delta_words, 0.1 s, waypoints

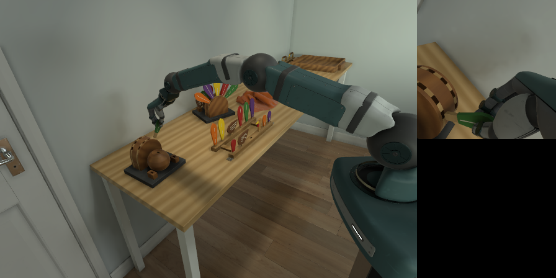R -245 478 945, -1 99 11, -82 -7 57, 2, tips 16 39 124, 24 56 125, 7 55 125. Base. Camera 653, -4 52 86, 100 7 0

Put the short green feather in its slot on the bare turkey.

R left 6 down 10 near 6 tipaway 0 close 2t501508498i499496498m500496498 B500500500
